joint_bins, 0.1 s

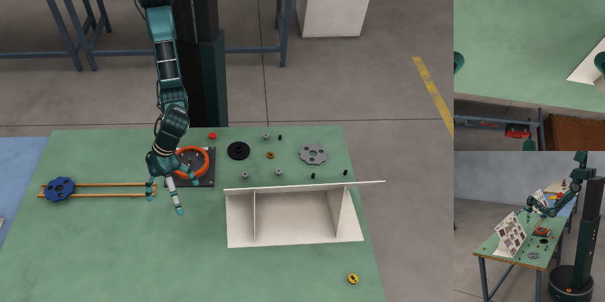R joints -33 30 96 -34 -114 -79, 530 239 941, 30 32 -90, -24 94 25, 148, tips 0 -84 153, 73 42 153, -73 42 153. Torso joints 683. Base. Camera 1004 634 1859, -58 -26 -77, -37 93 -4

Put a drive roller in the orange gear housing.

128 122 140 122 129 116 255 128 128 128 128 128 128 128 128 128 128 128 128 128
